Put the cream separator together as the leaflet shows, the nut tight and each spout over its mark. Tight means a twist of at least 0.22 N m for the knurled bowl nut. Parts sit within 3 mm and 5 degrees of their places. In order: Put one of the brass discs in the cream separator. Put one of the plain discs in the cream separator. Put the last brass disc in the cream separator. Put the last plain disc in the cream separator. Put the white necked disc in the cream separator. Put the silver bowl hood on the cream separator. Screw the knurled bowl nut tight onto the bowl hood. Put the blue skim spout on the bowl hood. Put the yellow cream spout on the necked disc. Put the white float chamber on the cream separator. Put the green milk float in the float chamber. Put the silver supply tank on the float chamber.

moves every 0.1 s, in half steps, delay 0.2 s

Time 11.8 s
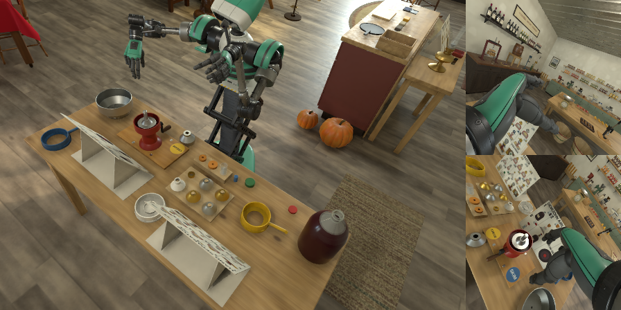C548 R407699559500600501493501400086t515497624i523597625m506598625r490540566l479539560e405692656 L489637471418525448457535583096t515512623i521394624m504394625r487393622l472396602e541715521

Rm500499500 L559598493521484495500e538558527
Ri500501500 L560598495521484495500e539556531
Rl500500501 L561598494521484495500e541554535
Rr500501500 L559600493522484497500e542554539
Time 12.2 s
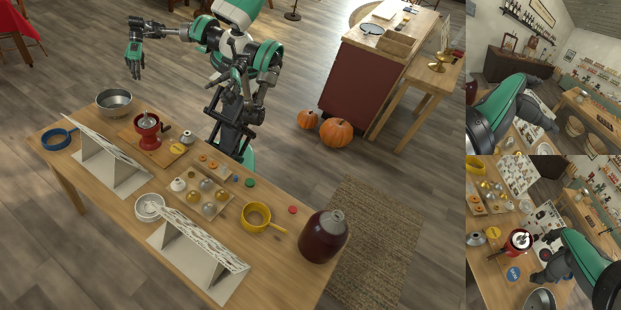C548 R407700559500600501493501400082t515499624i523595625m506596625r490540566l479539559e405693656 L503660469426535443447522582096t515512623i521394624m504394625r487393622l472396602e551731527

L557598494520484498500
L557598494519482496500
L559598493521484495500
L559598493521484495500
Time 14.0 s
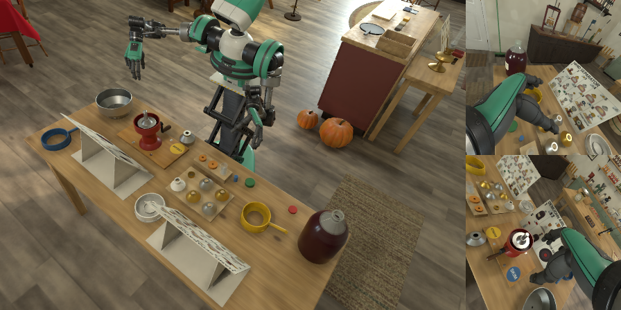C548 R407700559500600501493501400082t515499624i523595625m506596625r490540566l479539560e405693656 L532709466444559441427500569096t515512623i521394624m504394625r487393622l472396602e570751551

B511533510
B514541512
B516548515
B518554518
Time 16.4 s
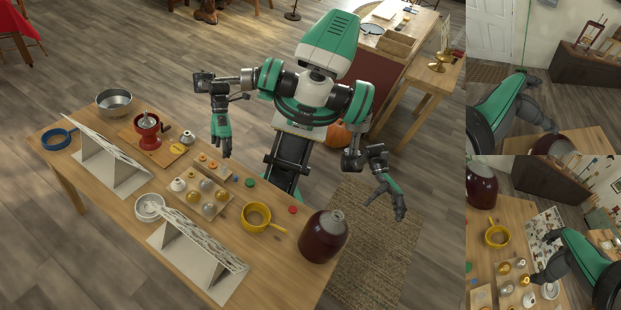C548 R512700442500600501519501402082t515499624i523595625m506596625r490540566l479539560e485693536 L655709384461559429412499548096t515512623i521394624m504394625r487393622l472396602e670751476

hold
hold
hold
hold
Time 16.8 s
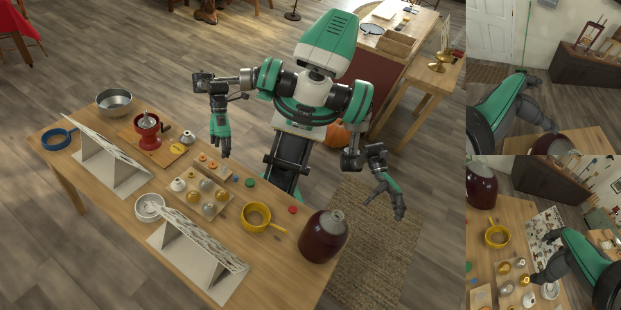C548 R511700443500600501519501402082t515499624i523595625m506596625r490540566l479539560e485693536 L655709384461559429412500548096t515512623i521394624m504394625r487393622l472396602e670751476

hold
hold
hold
R504522495
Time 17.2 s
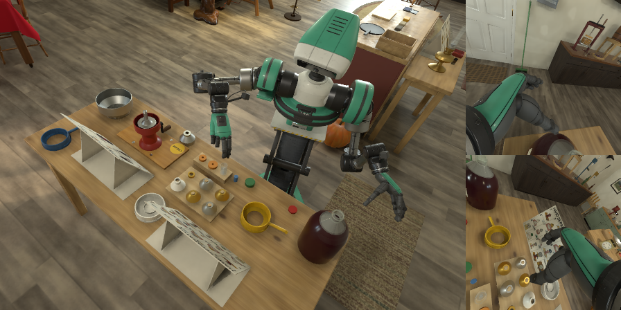C548 R511700443500600501519501402082t515499624i523595625m506596625r490540566l479539560e485693536 L655709384461559429412500548096t515512623i521394624m504394625r487393622l472396602e670751476

R504546492498498501500
R506574488497496500500
R506588488497496500500
R505600489
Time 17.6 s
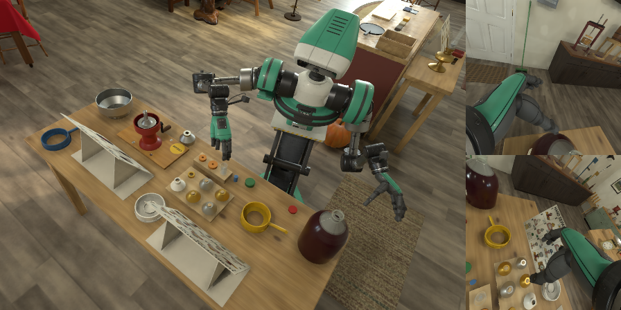C548 R512705442500600501519501402082t515499624i523595625m506596625r490540566l479539560e484694537 L655709384461559429412500548096t515512623i521394624m504394625r487393622l472396602e670751476

R506604491498496501500
R505606494
R505604497
R503604500
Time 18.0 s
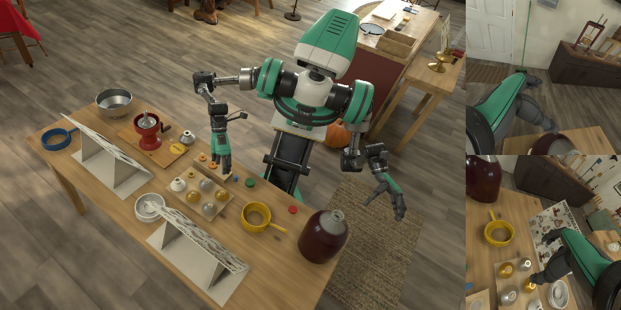C548 R513724440500600499522500402082t515499624i523595625m506596625r490540566l479539560e485697542 L655709384461559429412500548096t515512623i521394624m504394625r487393622l472396602e670751476

R502604503
R499604506500502500500
R499604508
R500600510500502500500
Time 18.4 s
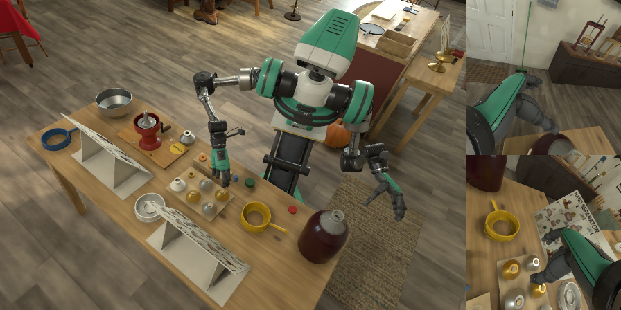C548 R513746439500600499522499403082t515499624i523595625m506596625r490540566l479539560e486701545 L655709384461559429412500548096t515512623i521394624m504394625r487393622l472396602e670751476

R498592511500504500500
R498576511
R499556508500502500500e503508500
R499530506
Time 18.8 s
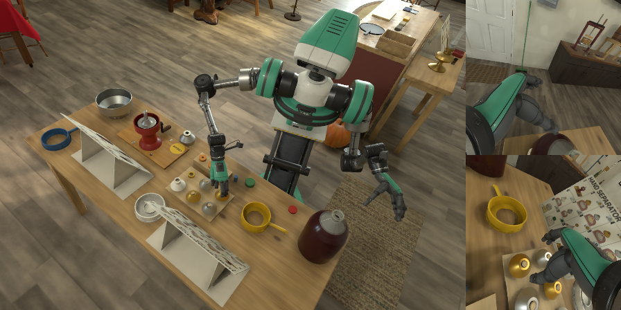C548 R513766441500600500521500402082t515499624i523595625m506596625r490540566l479539560e487706546 L655709384461559429412500548096t515512623i521394624m504394625r487393622l472396602e670751476

R498508501
hold
hold
hold
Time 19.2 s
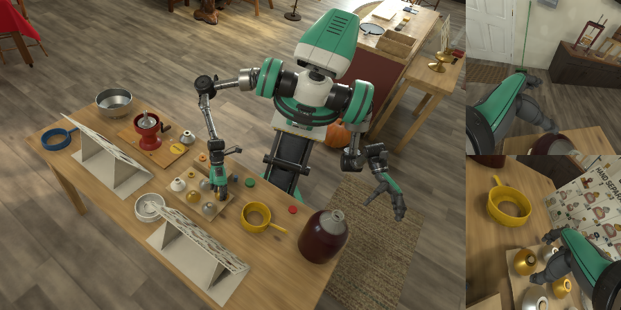C548 R513774443500600500520500402082t515499624i523595625m506596625r490540566l479539560e487707546 L655709384461559429412500548096t515512623i521394624m504394625r487393622l472396602e670751476

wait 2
Re503510500
Re509524506
Re514538510
Re520546511
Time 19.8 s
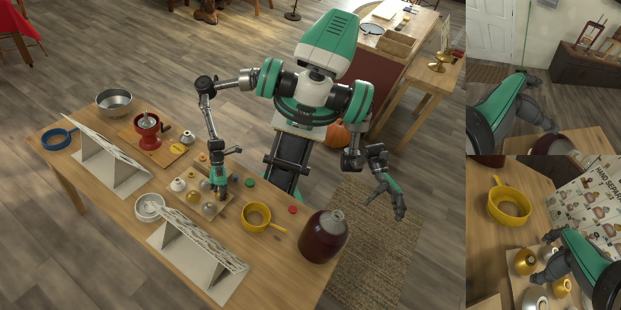C548 R513774442500600500520500402082t515499624i523595625m506596625r490540566l479539560e488707546 L655709384461559429412500548096t515512623i521394624m504394625r487393622l472396602e670751476

Re524554510
Re530558508
Re536564506
Re542568505
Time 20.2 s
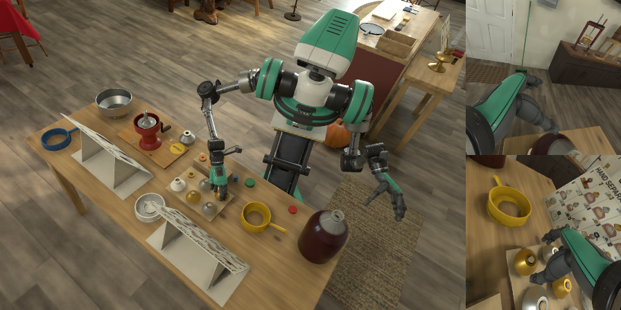C548 R513774442500600500520500402082t515499624i523595625m506596625r490540566l479539560e491716548 L655709384461559429412500548096t515512623i521394624m504394625r487393622l472396602e670751476

Re550570502
R500500500e558572496
Re565570491
Re568568486
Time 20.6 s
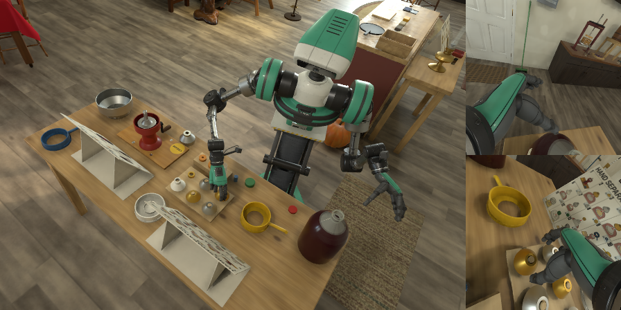C548 R513774442500600500520500402082t515499624i523595625m506596625r490540566l479539560e500730550 L655709384461559429412500548096t515512623i521394624m504394625r487393622l472396602e670752476

R500500500e574562480
Re576558476
R501500502e555538481
Re525516490
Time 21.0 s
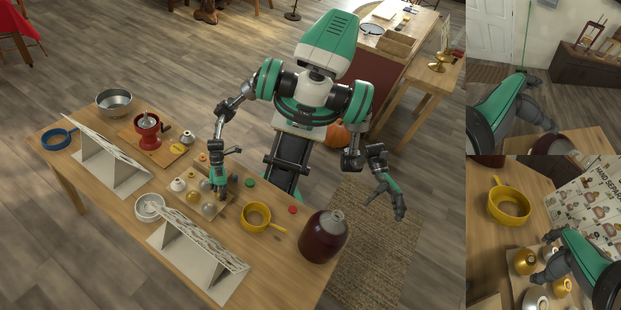C548 R513774442501600499520499402082t515499624i523595625m506596625r490540566l479539560e514743547 L655709384461559429412500548096t515512623i521394624m504394625r487393622l472396602e670751476

R500500500501500502500
hold
hold
R505522507
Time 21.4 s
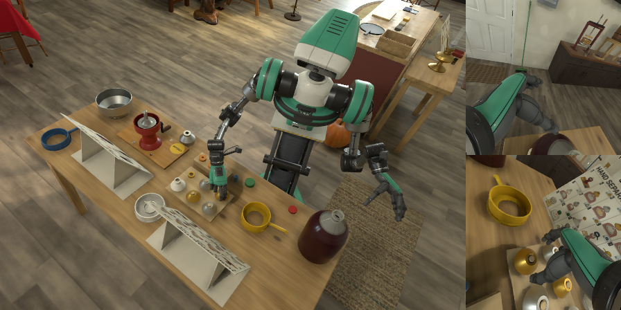C548 R513774442500600500520500402082t515499624i523595625m506596625r490540566l479539560e521748545 L655709384461559429412500548096t515512623i521394624m504394625r487393622l472396602e670751476

R510544510497502500500
R511558512
R509556509
R505552507
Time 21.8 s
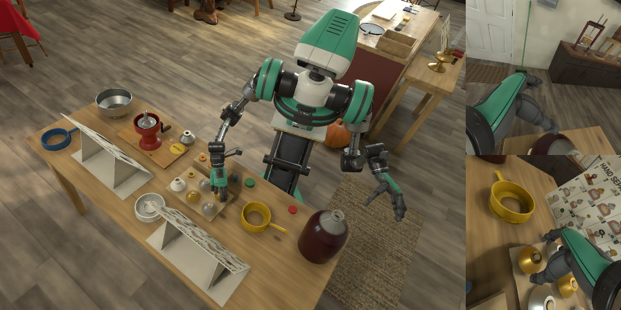C548 R514780444500600499519499402082t515499624i523595625m506596625r490540566l479539560e522749547 L655709384461559429412500548096t515512623i521394624m504394625r487393622l472396602e670751476

R502542503
R501526502
hold
hold
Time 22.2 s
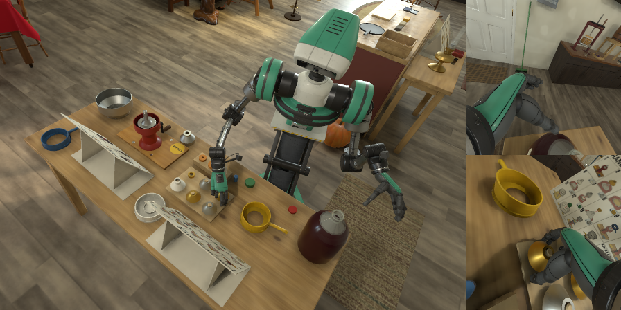C548 R515789444500600498519498402082t515498624i523595625m506595625r490540566l479539560e525750550 L655709384461559429412500548096t515512623i521394624m504394625r487393622l472396602e670751476

R498506501
hold
R500500503
R500492503t500504500i500497500m500497500
R500492503t500509500i500492500m500491500
Rt500512500i500488500m500488500
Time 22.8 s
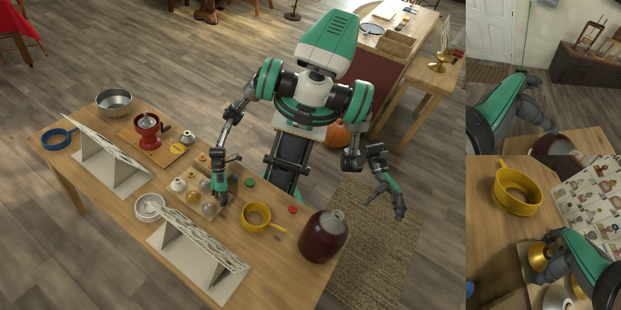C548 R515789445500600499519499402082t515498624i523595625m506596625r490540566l479539560e525750550 L655709384461559429412500548096t515512623i521394624m504394625r487393622l472396602e670751476

Rt500512500i500488500m500488500
Rt500502500i501500500m501500500r500500499l500500499
Rt500501500i500502500m500503500r500500498l500500498
Rr500500497l501500497
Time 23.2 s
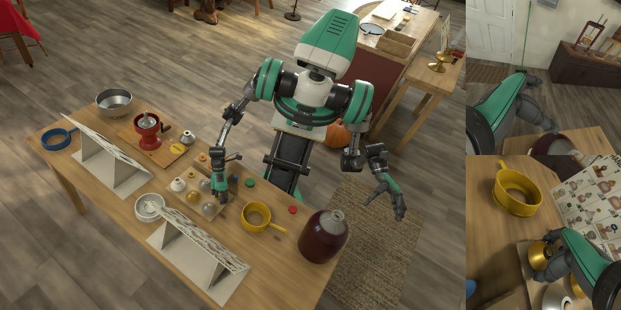C548 R515788445500600499519499402062t515508624i524585625m506584625r490540566l479539560e525750550 L655709384461559429412500548096t515512623i521394624m504394625r487393622l472396602e670751476

Rt500504500i499496500m500498500r500500497
Rl500501498
hold
Rr500501499
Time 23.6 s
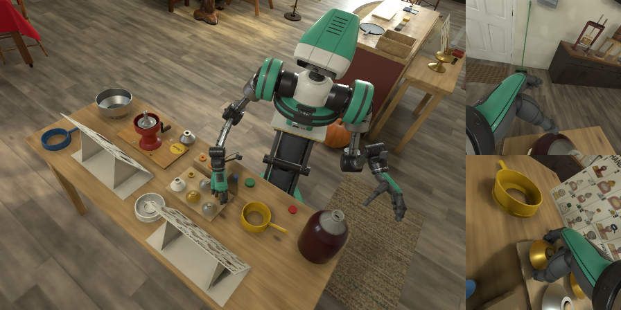C548 R515788445500600499519499402063t515508624i524587625m506586625r490540563l479539557e525750550 L655709384461559429412500548096t515512623i521394624m504394625r487393622l472396602e670751476

R500498500
R500492500t501504500
R500482500
R500468500
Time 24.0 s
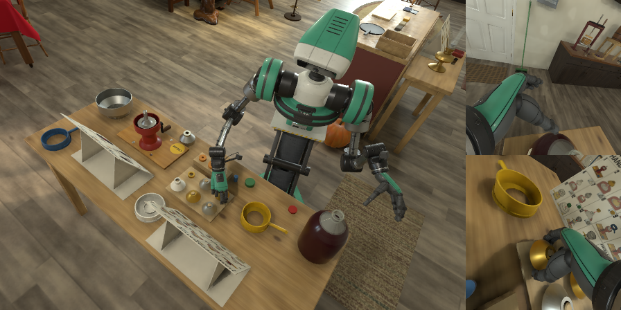C548 R515788445500600499519499402061t515509624i523586625m507584625r490541562l478540556e525750550 L655709384461559429412500548096t515512623i521394624m504394625r487393622l472396602e670751476

R500454500
R500444500
R495438503e490496492
R474438518499510498500
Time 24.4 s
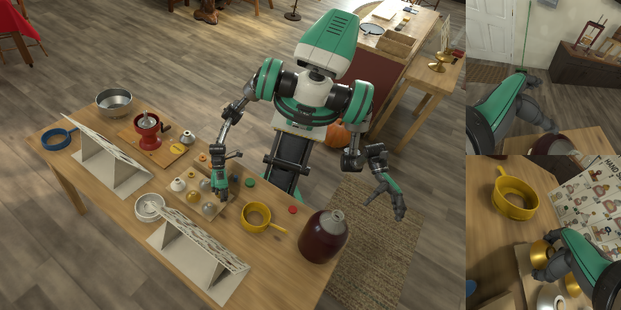C548 R515782445500600498519498402061t515509624i523586625m507584625r490541562l478540556e524749550 L655709384461559429412500548096t515512623i521394624m504394625r487393622l472396602e670751476

R449438536499522498500
R431442551502532499500
R420442556502536499500
R415442560500538500500
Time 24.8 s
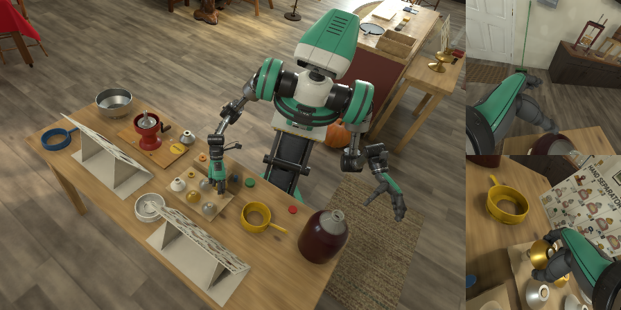C548 R510770448501600498512498401061t515509624i523586625m507584625r490541562l478540556e521748551 L655709384461559429412500548096t515512623i521394624m504394625r487393622l472396602e670751476

R415442560501538502500
R415444560503538500500
R415444560502538499500
R413444561502538499500e488490504
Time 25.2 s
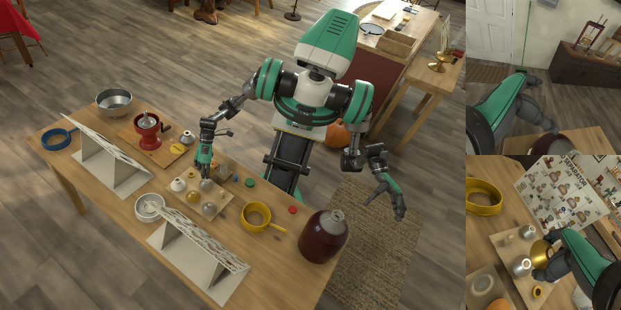C548 R491756462500600498483498402061t515509624i523586625m507584625r490541562l478540556e519745558 L655709384461559429412500548096t515512623i521394624m504394625r487393622l472396602e670751476

R415444560503538500500
R414442558503538500500
R413444561503538500500
R413442561500538500500
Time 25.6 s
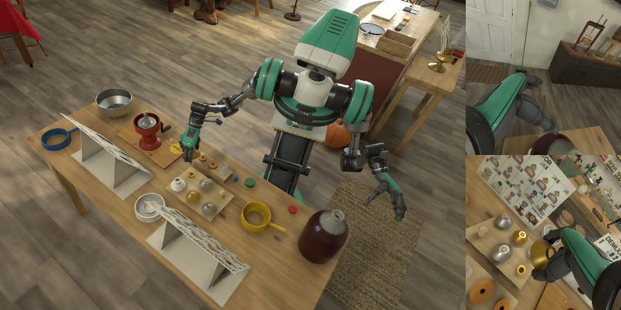C548 R476746473500600498460498408061t515509624i523586625m507584625r490541562l478540556e517744559 L655709384461559429412500548096t515512623i521394624m504394625r487393622l472396602e670751476

R415444560500538500500
R415444560500538500500
R415446560503538500500
R417452563503540500500
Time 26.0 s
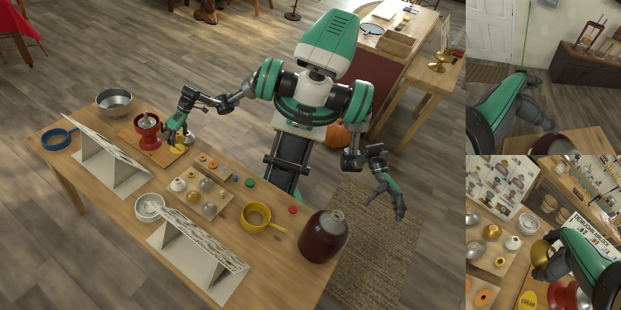C548 R459735485500600498437499422061t515509624i523586625m507584625r490541562l478540556e511739558 L655709384461559429412500548096t515512623i521394624m504394625r487393622l472396602e670751476

R419458566501542502500
R423468568501542502500
R427478570500540500500
R433488571500540500500
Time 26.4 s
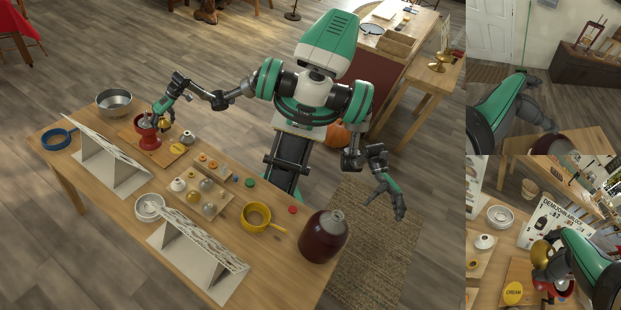C548 R442725498500600499418500443061t515509624i523586625m507584625r490541562l478540556e505733558 L655709384461559429412500548096t515512623i521394624m504394625r487393622l472396602e670751476

R437498574501540502500
R442510575503540500500
R448518576503540500500
R453526577503540500500
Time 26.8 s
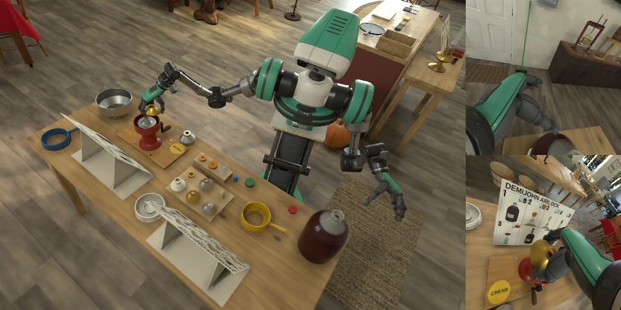C548 R428722513500600499405500468061t515509624i523586625m507584625r490541562l478540556e502729559 L655709384461559429412500548096t515512623i521394624m504394625r487393622l472396602e670751476

R458532573503538500500
R468532562501532502500
R478528545501524502500
R488518525
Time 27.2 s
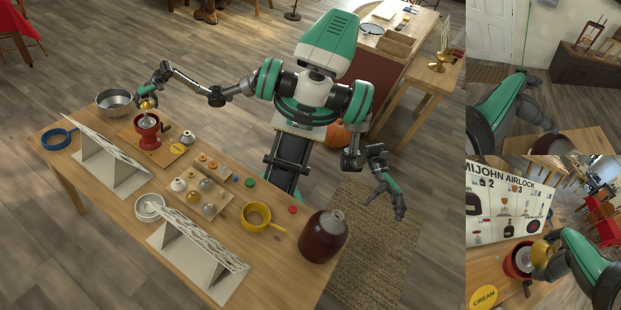C548 R418727528501600499400501495061t515509624i523586625m507584625r490541562l478540556e502729560 L655709384461559429412500548096t515512623i521394624m504394625r487393622l472396602e670751476

hold
hold
hold
hold
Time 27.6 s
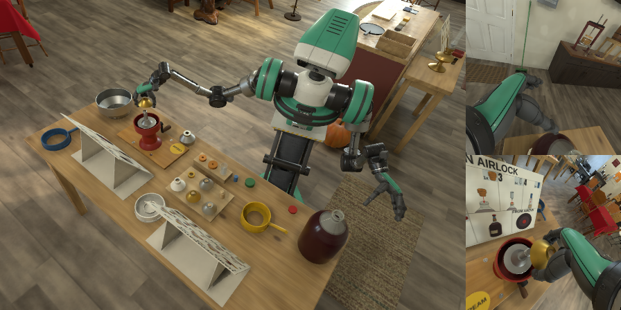C548 R415731534500600499400500506061t515509624i523586625m507584625r490541562l478540556e503730561 L655709384461559429412500548096t515512623i521394624m504394625r487393622l472396602e670751476

R500500500500502500500
hold
hold
R501502492509500499500
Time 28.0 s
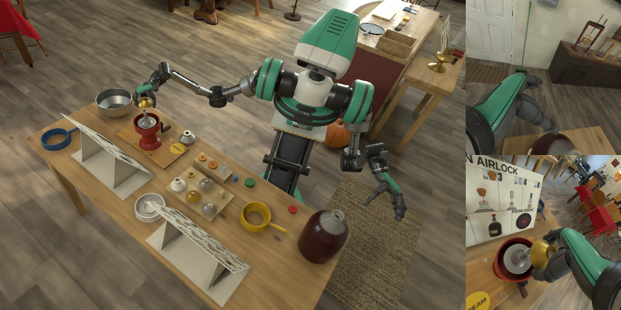C548 R415731534500600500400500507061t515509624i523586625m507584625r490541562l478540556e503730561 L655709384461559429412500548096t515512623i521394624m504394625r487393622l472396602e670751476

R501506484517500500500
R500514476524500500500
R499518471529502499500e485478506
R500522473528502498500
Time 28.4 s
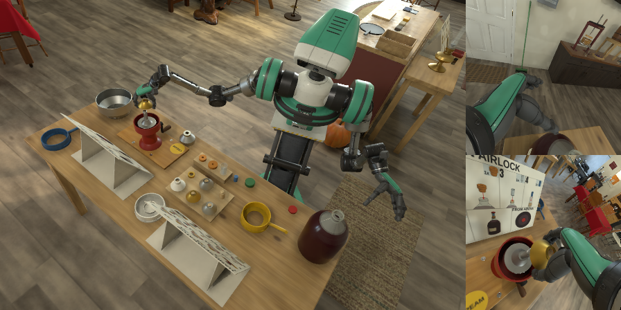C548 R415732533500600507400500507061t515509624i523586625m507584625r490541562l478540556e502729561 L655709384461559429412500548096t515512623i521394624m504394625r487393622l472396602e670751476

R500526478522502500500
R501532487513500501500
R500536493506500501500
R498528501
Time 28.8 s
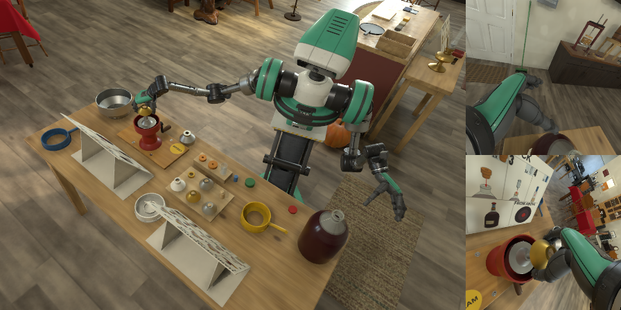C548 R415737528501597525400499508061t515509624i523586625m507584625r490541562l478540556e500726561 L655709384461559429412500548096t515512623i521394624m504394625r487393622l472396602e670751476

R498516504t499503500i500498500
R498508504
R498506504
R498504504
